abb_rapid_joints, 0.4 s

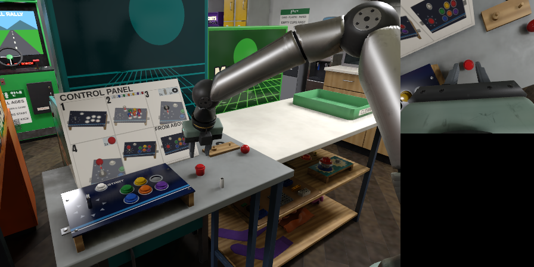R joints 25 34 51 101 -55 49 -111, 617 86 82, 36 -12 -93, -31 -95 0, 39. Torso joints 451. Base. Camera -17 490 456, 78 -50 -38, -54 -84 -1
MoveAbsJ [24.7,34.2,50.9,100.9,-54.6,49.2,-110.6], vmax, fine, tool0;
g_MoveTo 38.7;
Set_torso [450.8];
Set_base [0.0,0.0,0.0];

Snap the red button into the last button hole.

MoveAbsJ [24.0,35.2,49.4,101.9,-56.4,47.3,-109.2], vmax, fine, tool0;
Set_base [0.0,-0.1,0.0];
